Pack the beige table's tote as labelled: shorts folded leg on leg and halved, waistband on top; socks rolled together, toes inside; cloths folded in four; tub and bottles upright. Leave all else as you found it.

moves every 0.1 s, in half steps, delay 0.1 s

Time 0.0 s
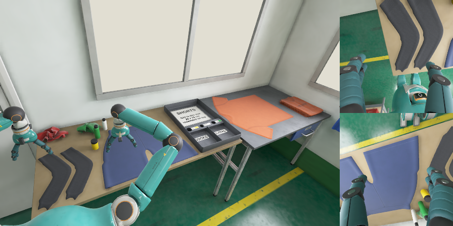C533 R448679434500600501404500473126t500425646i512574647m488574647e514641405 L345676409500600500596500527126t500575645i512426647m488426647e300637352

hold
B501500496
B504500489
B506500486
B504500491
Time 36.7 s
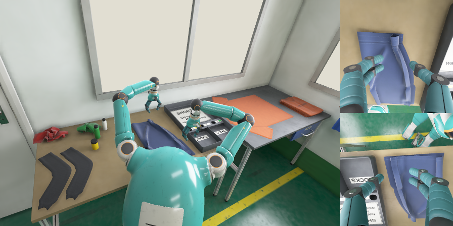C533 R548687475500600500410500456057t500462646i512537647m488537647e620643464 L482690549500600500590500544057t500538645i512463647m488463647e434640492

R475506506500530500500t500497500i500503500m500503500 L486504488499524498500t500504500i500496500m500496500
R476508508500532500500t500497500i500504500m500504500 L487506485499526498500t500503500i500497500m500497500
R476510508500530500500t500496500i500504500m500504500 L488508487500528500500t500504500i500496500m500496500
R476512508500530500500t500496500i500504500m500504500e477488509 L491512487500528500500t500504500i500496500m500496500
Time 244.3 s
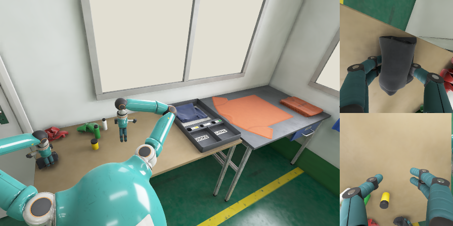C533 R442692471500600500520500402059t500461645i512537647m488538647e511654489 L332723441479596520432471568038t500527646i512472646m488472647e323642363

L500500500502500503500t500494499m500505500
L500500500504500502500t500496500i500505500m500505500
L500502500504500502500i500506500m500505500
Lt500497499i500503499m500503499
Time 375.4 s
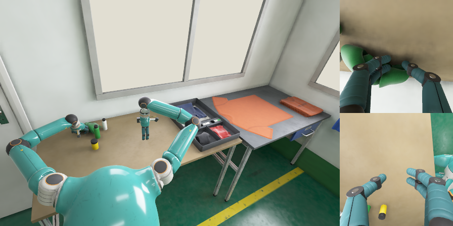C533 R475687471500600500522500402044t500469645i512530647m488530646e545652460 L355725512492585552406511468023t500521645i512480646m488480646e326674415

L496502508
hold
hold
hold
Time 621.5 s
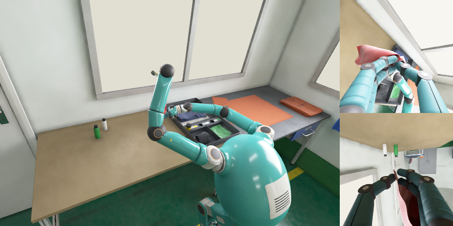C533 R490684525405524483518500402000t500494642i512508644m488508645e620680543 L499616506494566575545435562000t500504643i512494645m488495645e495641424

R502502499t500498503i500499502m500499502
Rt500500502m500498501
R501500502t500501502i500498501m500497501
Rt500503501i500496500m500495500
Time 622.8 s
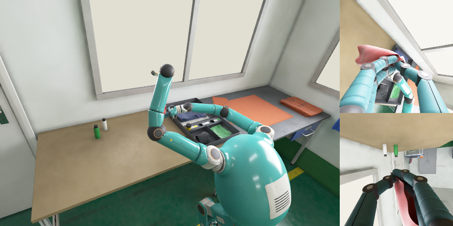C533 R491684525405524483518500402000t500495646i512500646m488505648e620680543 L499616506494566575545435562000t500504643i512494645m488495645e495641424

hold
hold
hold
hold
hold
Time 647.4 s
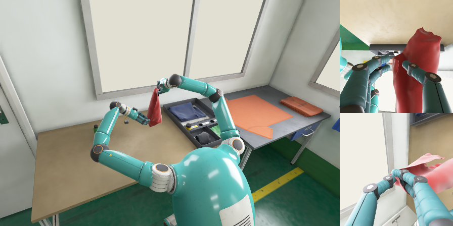C533 R491633529459558571528582450000t500496646i512498644m488506648e582627504 L475680502576558530463500593026t500522646i512478647m488479646e426673415

L521498512500516500500
L522498513500514500500
L521500512500508500500
L520500510
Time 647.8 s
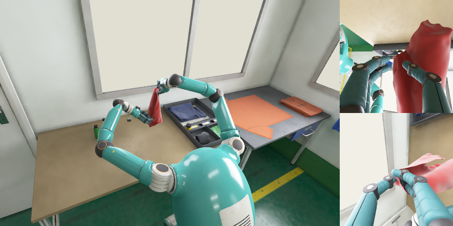C533 R491633529459558571528582450000t500496646i512498644m488506648e582627504 L480680505579558523473500596026t500522646i512478647m488479646e429673422

L520500507
L522500506
L518500504
L511500502
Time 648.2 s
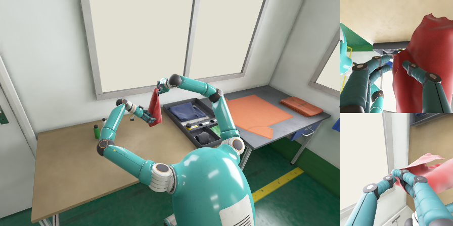C533 R491633529459558571528582450000t500496646i512498644m488506648e582627504 L484679506579558523473500596026t500522646i512478647m488479646e430673423

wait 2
L500500500
hold
Lt500497500i500504500m500503500
Lt500495499i500504499
L500500500499502498500t500497500i500503500
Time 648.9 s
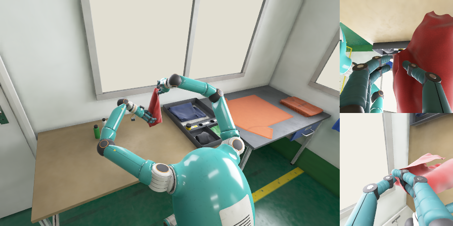C533 R491633529459558571528582450000t500496646i512498644m488506648e582627504 L485679506579558523472500596022t500520645i512481647m488481646e430673424

Lt500496500i500505500m500504500
Lt500498500i500502500m500502500
Lt500490496i500508497m500508497
Lt500495500i500505500m500504500
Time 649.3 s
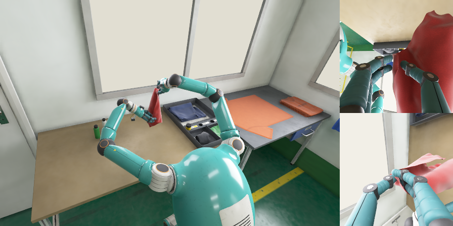C533 R491633529459558571528582450000t500496646i512498644m488506648e582627504 L485679506579557522473500596014t500516645i512485646m488484646e430673424

hold
Lt500500502m500501501
Lt500497501i500504501m500503501
Lt500496500i500505500m500504500
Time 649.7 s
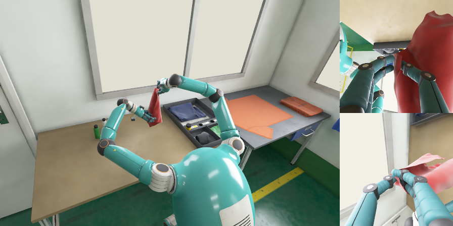C533 R491633529459558571528582450000t500496646i512498644m488506648e582627504 L485679506579557522473500596006t500512645i512489647m488488646e430673424

Lt500495500i500505500
Lt500495500i500506500m500505500
Lt500496500i500505500
Lt500495500i500506499m500505500
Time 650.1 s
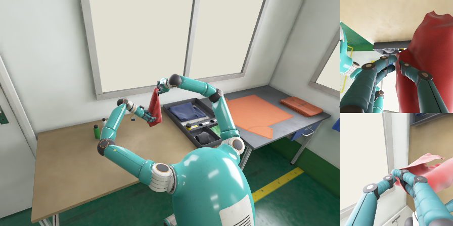C533 R491633529459558571528582450000t500496646i512498644m488506648e582627504 L485679506579557522473500596000t500508646i512493648m488491647e430673424

Lt500494500i500507499m500506500
Lt500498499m500507499
Lm500507499
Lt500488494i500510495m500508496
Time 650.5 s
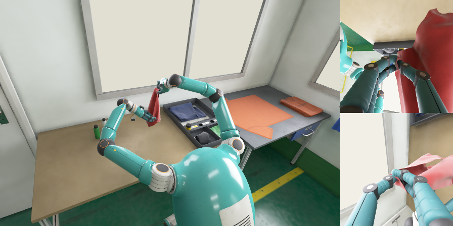C533 R491633529459558571528582450000t500496646i512498644m488506648e582627504 L485679506579557522473500596000t500508647i512495648m488496647e430673424

Lt500478489i500516492m500513493
Lt500471483i500521487m500518489
Li500522488
hold
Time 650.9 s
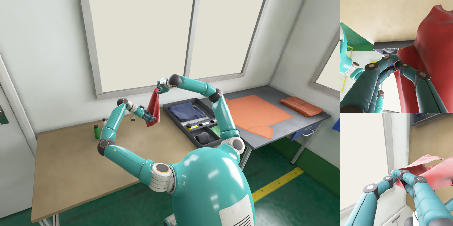C533 R491633529459558571528582450000t500496646i512498644m488506648e582627504 L485679506579557522473500596000t500504646i512496648m488497646e430673424

Lt500475485
hold
hold
hold
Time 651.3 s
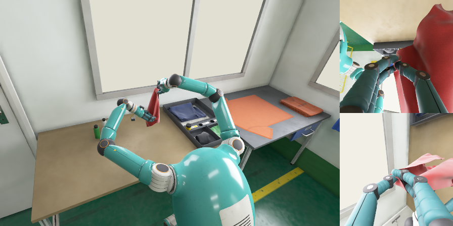C533 R491633529459558571528582450000t500496646i512498644m488506648e582627504 L485679506579557522473500596000t500504645i512496648m488497646e430673424

hold
hold
hold
hold
hold
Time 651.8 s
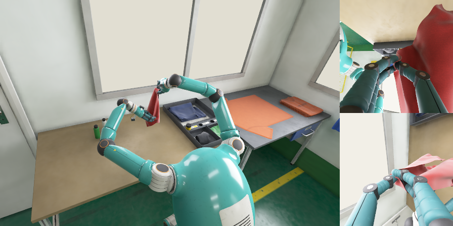C533 R491633529459558571528582450000t500496646i512498644m488506648e582627504 L485679506579557522473500596000t500504645i512496648m488497646e430673424

hold
hold
R506502498 L498496497502498503500
R512506499 L494490492506494508500
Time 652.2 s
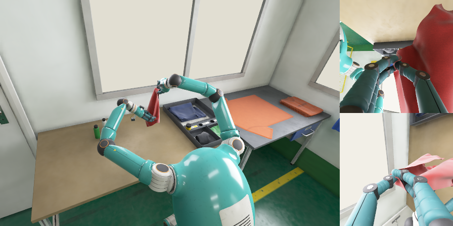C533 R491633528459558571528582450000t500496646i512498644m488506648e582627504 L485679506578558523473499596000t500504645i512496648m488497646e430673423

R519510499 L491486487509492513500
R525512497499500498500 L487482485511490515500
R526514496 L485480483510488517500
R525514497499500498500 L487482482511488519500
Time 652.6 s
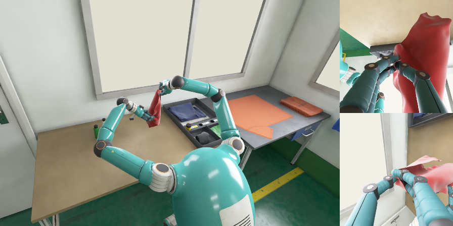C533 R496635528459558571529582450000t500496646i512498644m488506648e587628506 L482676503570564533466489593000t500504645i512496648m488497646e428669416

R524514495496502498500 L490482483512488516500
R524512492 L490482483512488516500
R524512492499500498500 L490482483510486517500
R525514494499500498500 L491484484510486517500
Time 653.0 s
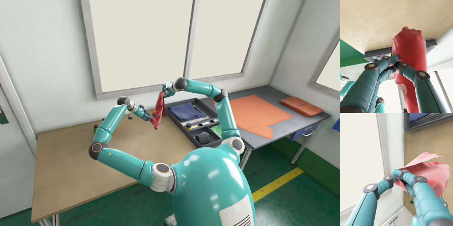C533 R502639526460559570529580448000t500496646i512498644m488506648e591629508 L479672499555569547458474587000t500503645i512496648m488497646e426664408

R524516492 L494484485511488519500
R522516493499500498500 L494484485513488518500
R521514492498500497500 L495486484512488516500
R522514489 L497486485510488517500
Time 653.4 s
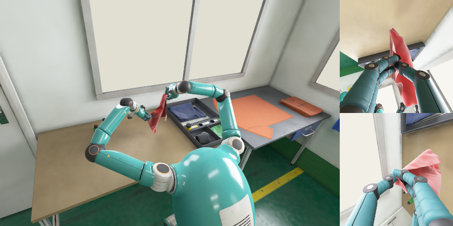C533 R506642524461561569530580447000t500496646i512498644m488506648e595630509 L477669496543570557455462581000t500503645i512496648m488497646e425660402

R522514489497500500500 L498484487509488519500
R522516489497500500500 L501486487504488519500
R522516489 L501488487503488520500
R521516487498500497500 L501488487501488522500
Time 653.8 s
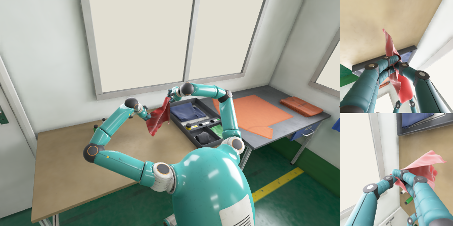C533 R511645522461562568531579447000t500496646i512498644m488506648e599631510 L477666494526573563454451575000t500503645i512496648m488497646e426656399

R521516487 L501486487501488522500
R519516489 L503486488501488522500
R519516489497500500500 L503488488500488520500
R521514487496500498500 L503490488500488520500e510476507
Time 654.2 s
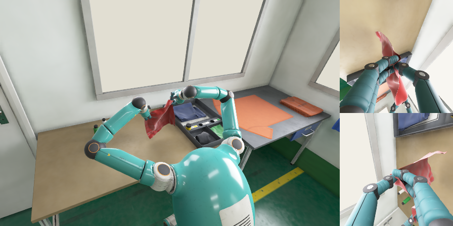C533 R516649519462563567531577445000t500496646i512498644m488506648e602632511 L477663490506575566456443569000t500502645i512496647m488497647e427652401

R519514486e513500498 L503490488501488522500
R518514484499502498500e513498498 L505488486503488520500
R518516484e513500501 L505488486503488520500
R518518487496500498500e511502502 L505490486501488522500
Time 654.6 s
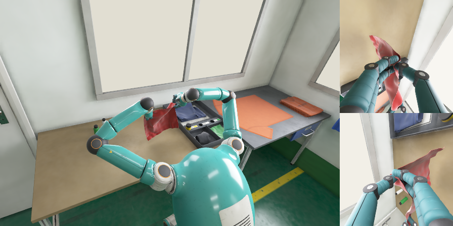C533 R520652515463564567532577444000t500496646i512498644m488506648e605632511 L477661488490573567459436565000t500502645i512496647m488497647e430647404

R518516487 L506490488501488522500
R518516484498500497500 L508492487501488522500
R517516483 L508492487501486522500
R515514484497500500500 L508492487500488520500
